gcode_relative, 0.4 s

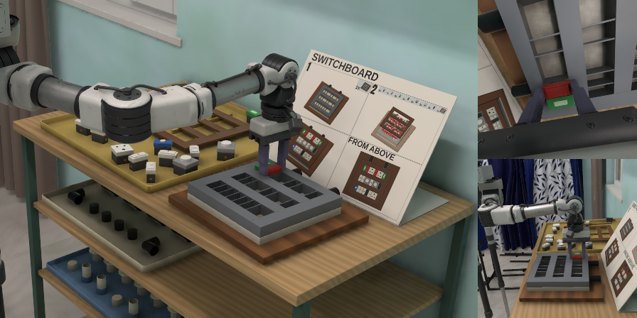R 681 -410 76, 0 1 -100, -99 10 0, 43. Base. Camera -545 -1455 818, 66 62 -41, 70 -71 5

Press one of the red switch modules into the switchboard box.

G91 G1 X0.0 Y-0.8 Z1.6 A0.4 B-0.2 C0.0 S57.1
